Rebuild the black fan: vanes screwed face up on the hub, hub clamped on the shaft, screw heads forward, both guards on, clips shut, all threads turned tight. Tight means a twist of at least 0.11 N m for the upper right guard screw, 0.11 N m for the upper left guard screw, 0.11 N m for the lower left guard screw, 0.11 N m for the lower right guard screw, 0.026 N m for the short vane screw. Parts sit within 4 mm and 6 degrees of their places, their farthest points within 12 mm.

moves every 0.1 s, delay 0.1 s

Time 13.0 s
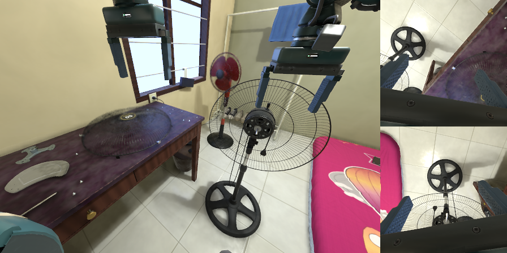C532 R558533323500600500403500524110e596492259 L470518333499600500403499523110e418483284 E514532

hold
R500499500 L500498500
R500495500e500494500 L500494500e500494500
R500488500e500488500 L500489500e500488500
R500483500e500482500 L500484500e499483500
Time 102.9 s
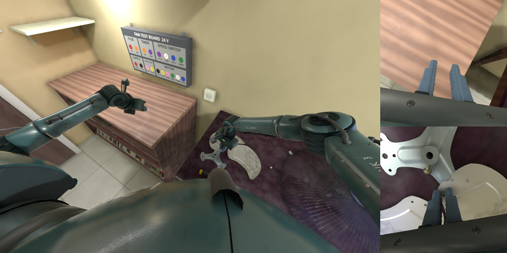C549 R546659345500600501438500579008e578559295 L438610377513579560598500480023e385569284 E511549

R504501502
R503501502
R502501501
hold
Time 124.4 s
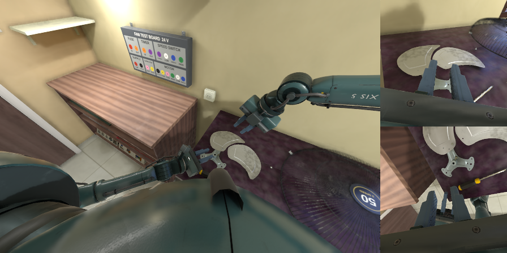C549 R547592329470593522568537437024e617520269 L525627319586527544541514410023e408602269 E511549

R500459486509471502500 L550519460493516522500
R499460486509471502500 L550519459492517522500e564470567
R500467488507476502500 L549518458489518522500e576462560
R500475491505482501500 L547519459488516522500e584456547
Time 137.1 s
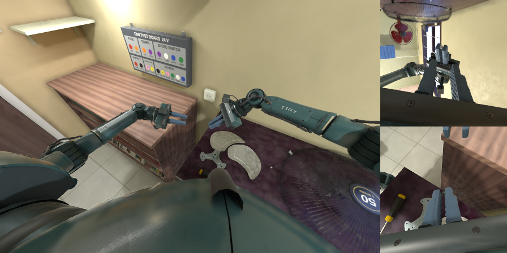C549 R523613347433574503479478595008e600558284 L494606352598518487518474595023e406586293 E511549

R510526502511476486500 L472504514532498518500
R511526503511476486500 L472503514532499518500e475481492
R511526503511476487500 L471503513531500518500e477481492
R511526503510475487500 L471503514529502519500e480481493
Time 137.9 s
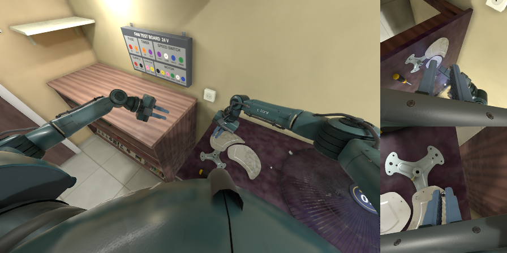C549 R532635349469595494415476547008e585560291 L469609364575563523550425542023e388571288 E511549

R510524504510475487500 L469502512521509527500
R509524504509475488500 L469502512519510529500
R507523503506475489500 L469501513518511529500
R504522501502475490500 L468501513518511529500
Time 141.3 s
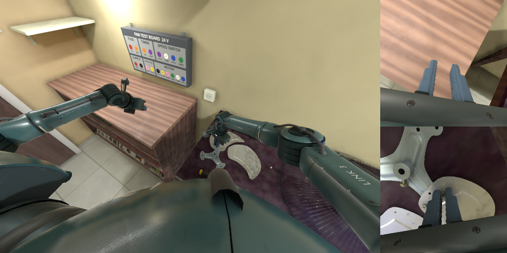C549 R538659352501600500445501583008e568570293 L438610377513579560598500480023e383561287 E511549

R500502501500544500500
R501502501500554500500
R501502500500555500500
R501502500500555500500
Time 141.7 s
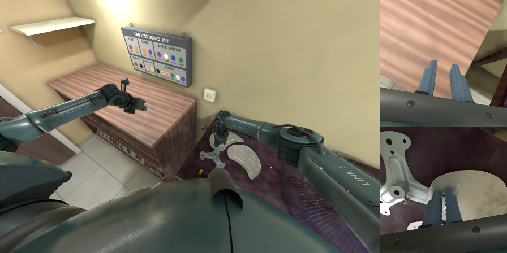C549 R538659352500600500502500600008e567570293 L438610377513579560598500480023e383561287 E511549

R501502500500555500500
R501502500500555500500e500499501
R501502500500555500500
R501502500500555499500
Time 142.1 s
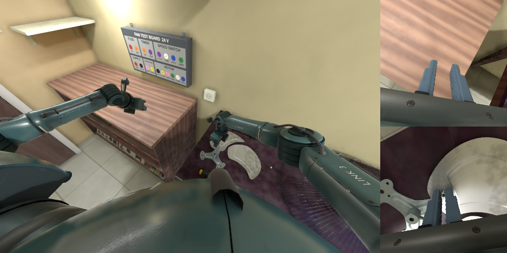C549 R538659352500600500574500568008e568570293 L438610377513579560598500480023e383561287 E511549

R500502500500555499500
R500502500500555500500
R500502500500555500500
R500502500499555500500
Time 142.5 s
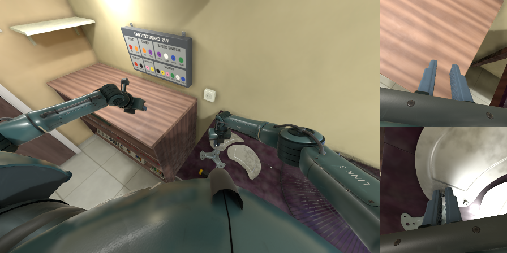C549 R538659352500600500600500495008e568570293 L438610377513579560598500480023e383561287 E511549

R500502500499555500500
R500502500500555500500
R501502499500555500500
R501502499500555500500
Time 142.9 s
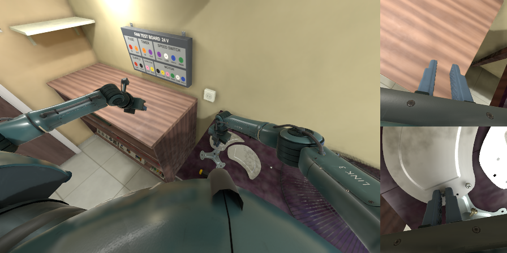C549 R538659353500600500573500431008e567570293 L438610377513579560598500480023e383561287 E511549

R501502499499555500500
R500502499499555500500
R500502500499555500500
R500502499499555500500
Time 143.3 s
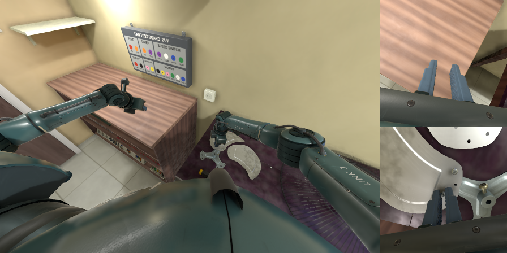C549 R539660352500600500491500400008e568570293 L438610377513579560598500480023e383561287 E511549

R500502499500551500500
R500502499500533500500
R500502500499513500500
hold
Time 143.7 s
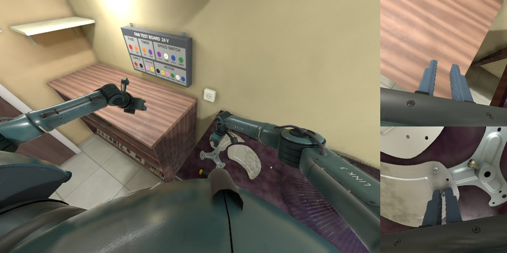C549 R539660352500600500437500422008e568571292 L438610377513579560598500480023e383561287 E511549

hold
R500499500
R500497500
R500496500
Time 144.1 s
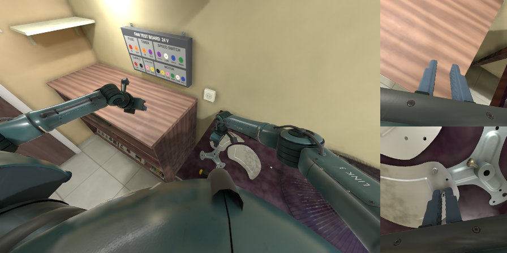C549 R539659352500600499437500422008e567571292 L438610377513579560598500480023e383561286 E511549

R500497500
hold
hold
R500501500
R500501500500500500510
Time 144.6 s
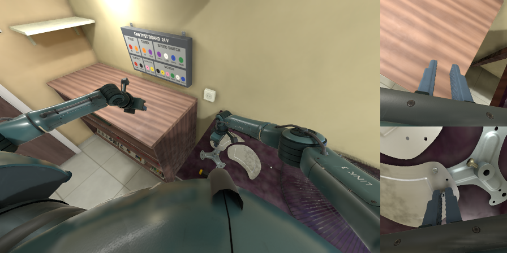C549 R539659352500600500437500422008e568570292 L438610377513579560598500480023e383561286 E511549

R500501500500500500505
hold
hold
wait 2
R500487499500499500511
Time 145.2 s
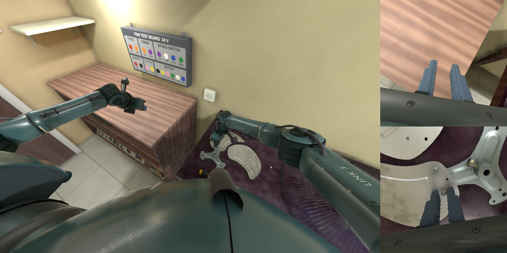C549 R539659352500600500437500422013e568570292 L438610377513579560598500480023e383561287 E511549

R500472498501497500500e522479504
R502459496502488502500 L500500500
R502455493503477504500
R504453489506470504500
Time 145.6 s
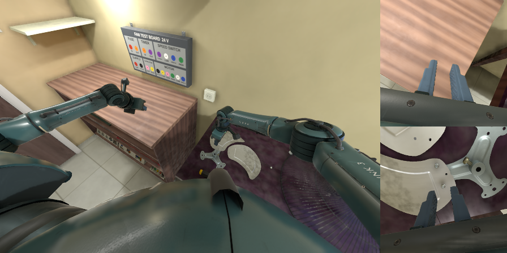C549 R539652352500600501440501420024e576563293 L438610377513579560598500480023e383561286 E511549

R505453484509468503500
R506454481510467502500
R505454481510467502500
R505455482510467502500
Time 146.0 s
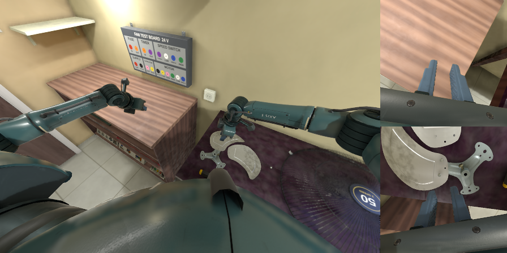C549 R541629345492599511485510402024e595551289 L438610377513579560598500480023e383561287 E511549

R505455482510467503500
R505455481509467503500
R504454481509467502500e527478477
R504455481510467502500
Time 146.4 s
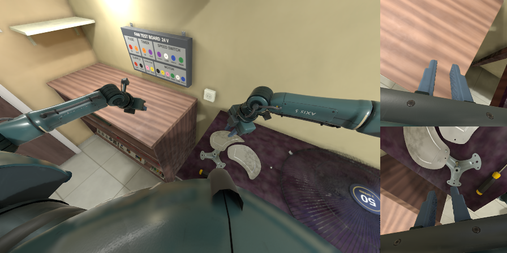C549 R543612339483597519526523406024e609542280 L438610377513579560598500480023e383561287 E511549

R504454481510467502500
R505455480510467502500
R505455480510467502500
R504455480510467503500
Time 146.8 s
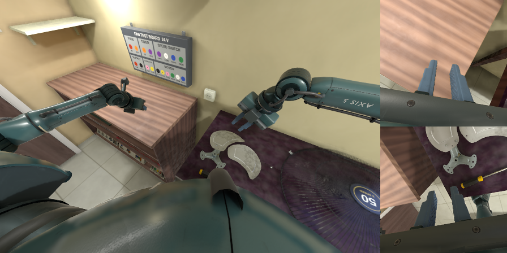C549 R545590329469592522569538438024e619534269 L438609377513579560598500480023e383561287 E511549

R504455481510467502500
R504463483509472502500
R503472487506479501500
R502485493503489501500
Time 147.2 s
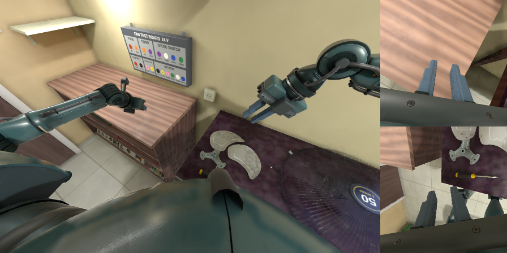C549 R547572321457588518586546480024e624532260 L438609377513579560598500480023e383561287 E511549

hold
hold
hold
hold
hold
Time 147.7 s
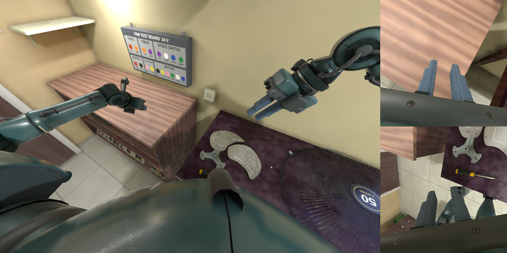C549 R547568319454587516587548490024e625531259 L438610377513579560598500480023e383561287 E511549

B501499496
B503495484
B506488466
B509483450
B511479439
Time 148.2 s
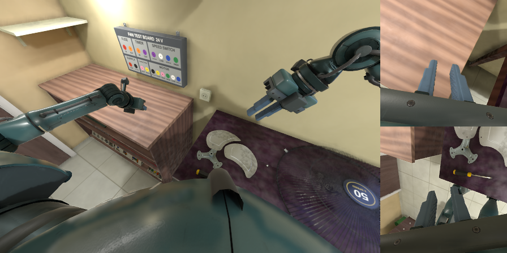C549 R547568319455588516588547490024e626531259 L438610377513579560598499480023e383561287 E512549

B512477433
B512476433
B511479438
B510483448
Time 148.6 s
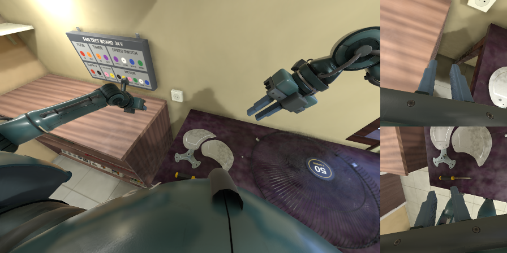C549 R547568319454588516587547490024e627531256 L438610377513579560598500480023e386561290 E511549

B507488463
B504493480
hold
hold
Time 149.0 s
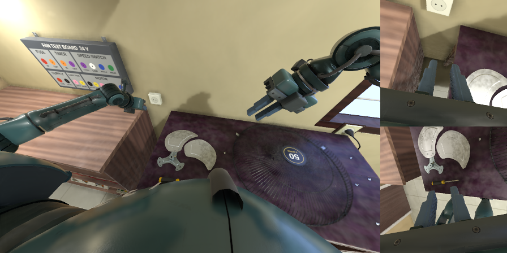C549 R547568319454587516587548490024e625531259 L437610377512579560598500480023e382561286 E511549

hold
hold
hold
R500500500504496500500 L514504496500503500500
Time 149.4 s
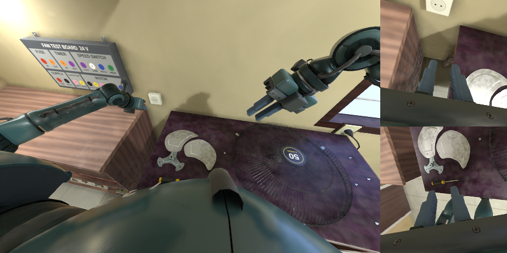C549 R547568319454588516587548490024e625531259 L438610377513579560598500480023e383561287 E511549

R499499501508490501500 L529509491500506500500
R499499501511485501500 L546515486500510500500
R500499501514482501500 L556517483501512500500
R499499501516481501500 L561519481501513500500
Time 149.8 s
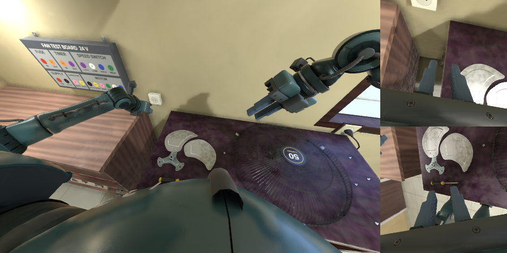C549 R547568320451585518587548506024e626533257 L449613374518579559596500472023e386564289 E511549

R498499501516480501500 L561519481500513500500
R498499501516480501500 L561519481500513499500
R499499500516480502500 L560519482500513499500
R499499500516480502500 L561519481500513500500
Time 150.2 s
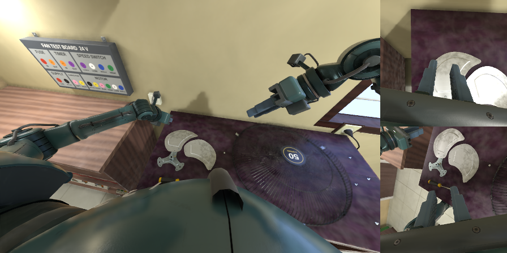C549 R546567320445580522580544541024e627536254 L474621366529578555589500454023e396574295 E511549

R499499500516480501500 L562518480501513500500
R499499500516480501500 L561518480501513499500
R498498500516480501500 L560519480500513499500
R498498500516480501500 L560519481500513500500
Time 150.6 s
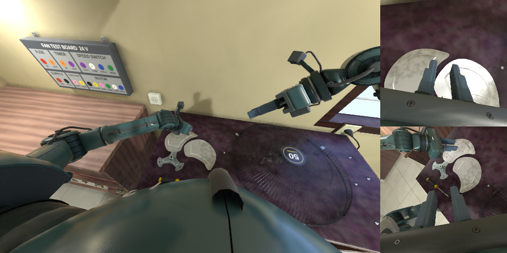C549 R546567320436574523562532571024e629540252 L500629358539578550579500438023e411582300 E511549

R499499500516480501500 L560518481501513500500e543515506
R499499499516480502500e500504498 L560518480501513499500e544514503
R499499499515480501500 L560520479500513499500e546511502
R499499500513484501500 L555524482500511500500e546509499
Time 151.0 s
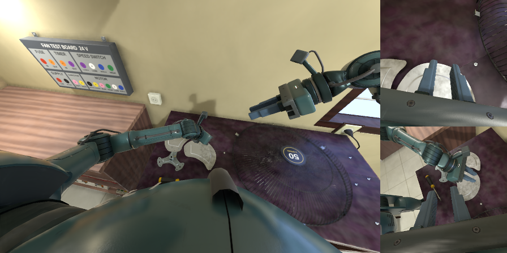C549 R545566320429567519537514592024e629542251 L526637350548577542565500424023e429588303 E511549

R499500499510488501500 L549530484500508500500
R500500500506493501500 L537531487500505499500
R500500500 L524527491
L511517496
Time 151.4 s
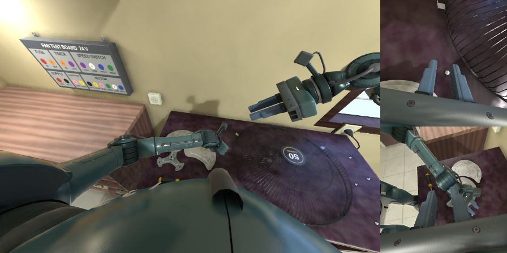C549 R545566320425564515520500598024e628544251 L547648343553577535555500417023e448592301 E511549

L503506499501500500500
hold
L499500500500500500500
hold
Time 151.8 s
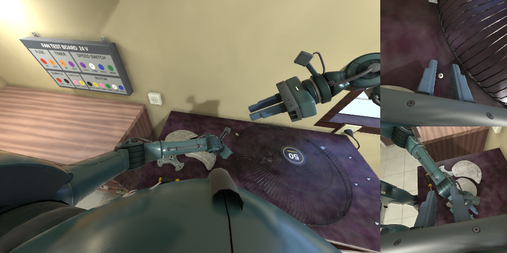C549 R545566320425564515519500598024e629544251 L550653342554576535555500416023e451593299 E511549

hold
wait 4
L499505499
L498509498
L498507498
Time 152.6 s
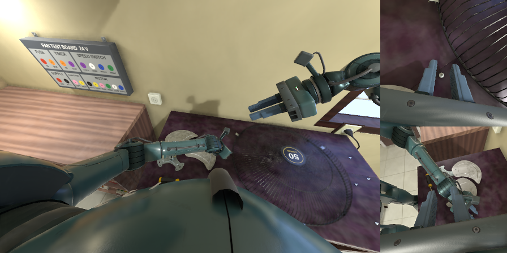C549 R545566320425564515519500598024e629544251 L549654342554577535555500416023e451593299 E511549

hold
hold
hold
L500502500
L500504500
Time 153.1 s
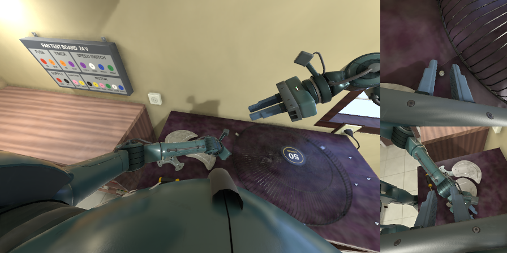C549 R545566320425564515520500598024e629544251 L549655341554577535555500416023e451594299 E511549

L500505500
L500505500
L500505499
L500506499
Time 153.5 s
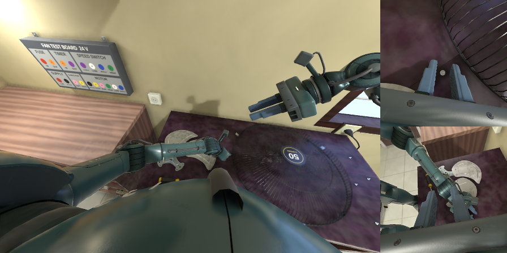C549 R545566320425564515520500598024e629544251 L549657341554577535555500416023e452594298 E511549

L500506500
L501505500
L500500500
hold
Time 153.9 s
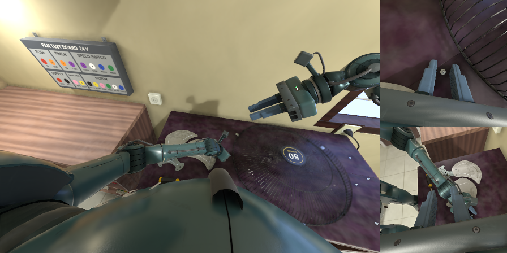C549 R545566320425564515520500598024e629544251 L549659342554576535555500416023e453595298 E511549

hold
hold
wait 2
L501498501
L502495501
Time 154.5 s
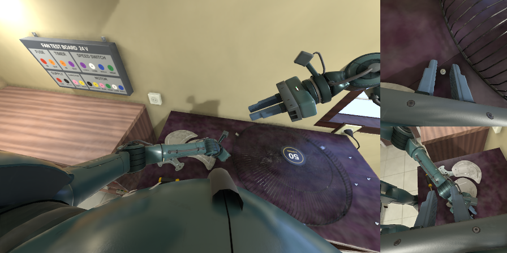C549 R545566320425564515520500598024e629544251 L549659341554577535555500416023e452594298 E511549

hold
hold
hold
L500500500500500500477
hold
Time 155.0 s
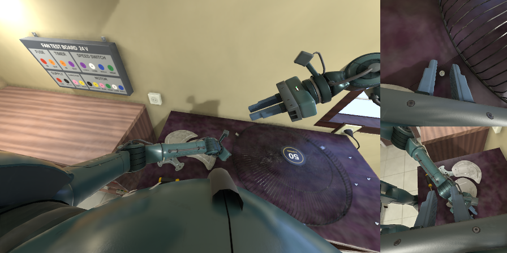C549 R545566320425564515520500598024e629544251 L549657342554577535555500416023e452594298 E511549

hold
hold
hold
hold
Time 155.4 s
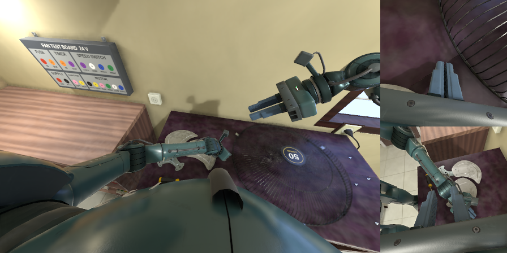C549 R545566320425564515519500598024e629544251 L549657342554577535555500416002e452594298 E511549

hold
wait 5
L500487499
L499474500498499499500
L491469501491495495500
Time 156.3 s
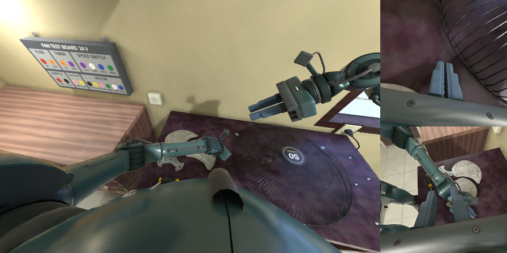C549 R545566320425564515519500598024e629544251 L550654341554576535555500416002e451594299 E511549

L480473501483490490500
L473478502478486485500
L470482502475485483500
L469483502473484483500
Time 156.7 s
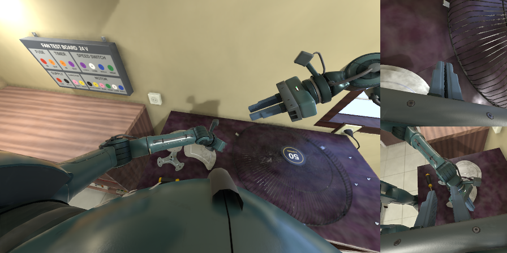C549 R545566320425564515519500598024e629544251 L541643342562575525564470430002e440592301 E511549

L470483502473485483500
L470483502474485483500
L469483503474484483500
L468482503473484483500
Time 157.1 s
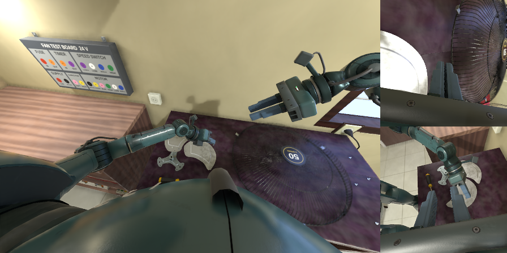C549 R545566320425564515519500598024e629544251 L528636342575565513564433464002e424592298 E511549

L469482504472485483500
L469482504472487485500
R498501501 L469483503471488487500
R488505505 L469483502469490488500
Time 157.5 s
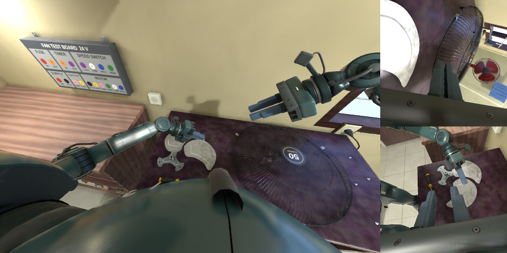C549 R545566320425564515520500598024e629544251 L514628344586550506550414508002e413592291 E511549

R475511510 L469483502468493490500
R461518516 L469482502467495491500
R451522521 L469482502466496491500
R447523523 L469483502466498492500
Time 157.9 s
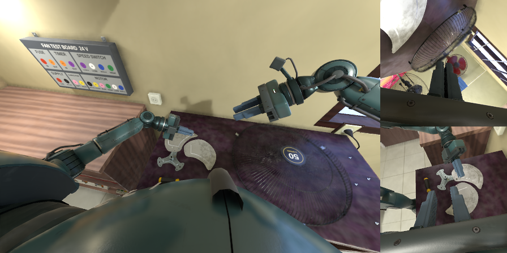C549 R532572325425564515519500598024e625546259 L501621345592538495535422553002e406590288 E511549

R446523523 L468482502466498492500
R446524523e465506539 L469481502466498492500
R446524523e461506537 L469482502466498492500
R447523523 L469482504466498492500
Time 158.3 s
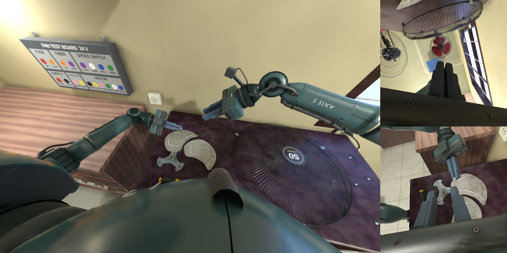C549 R510582334425564515519500598024e611550277 L487613345596521483525455586002e403588288 E511549

R447524522 L469482504467498492500
R448526520 L474485503473499494500
R450528518 L481489502480499495500
R459527513 L490494501488499497500
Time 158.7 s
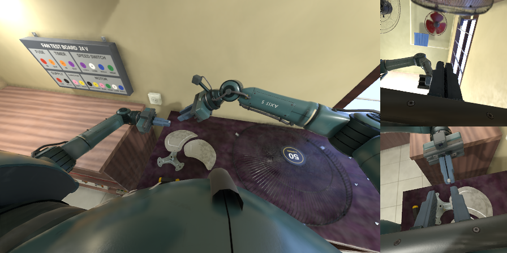C549 R487592343425564515519500598024e592555290 L475606347598503480520494598002e401586288 E511549

R470523508
R485513504
hold
hold
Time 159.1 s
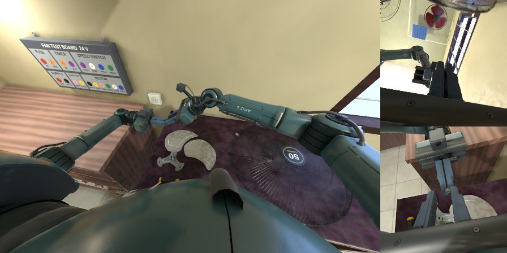C549 R477600346425564515519500598024e578560294 L474605347598500481519501598002e401586287 E511549

hold
hold
R499502503500500500491
R497505504
R496507504
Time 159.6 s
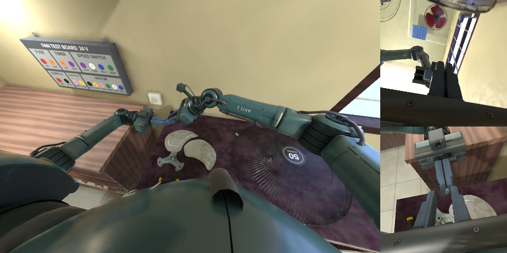C549 R477600347425564515520500598022e578560294 L474605347598500481519500598002e401586288 E511549

R496507504
R498504503
R499501501
hold
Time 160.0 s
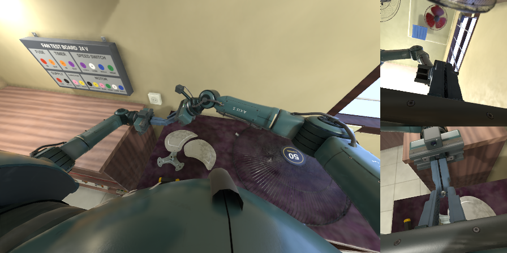C549 R475603348425564515519500598015e575562294 L474605347598500481519500598002e401586288 E511549

hold
R499501500
R498502500
R497502501
R497502501
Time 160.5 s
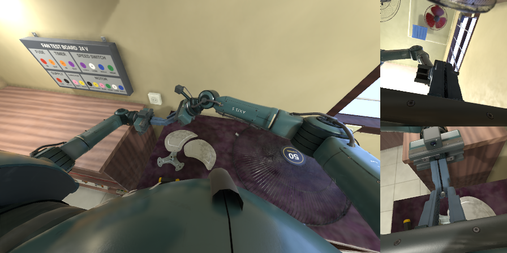C549 R475603348425564515519500598015e575562294 L474605347598500481519500598002e401586288 E511549

R497502500
R500500500
hold
hold
